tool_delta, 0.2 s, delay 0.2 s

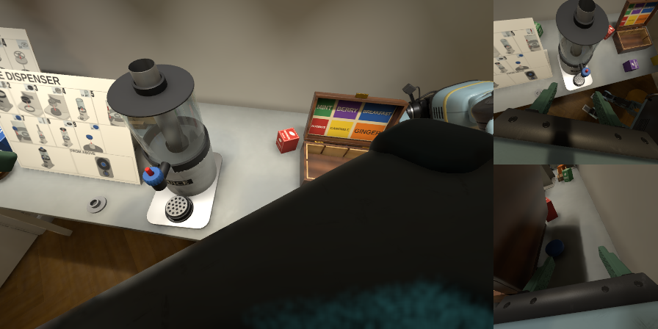R 410 494 498, -88 48 9, 12 4 99, 83. L -287 162 134, 31 84 45, 83 0 -56, 68. Base. Camera 543, 0 83 55, 100 0 0

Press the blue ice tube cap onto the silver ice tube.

R511499546502512504500 L500500500
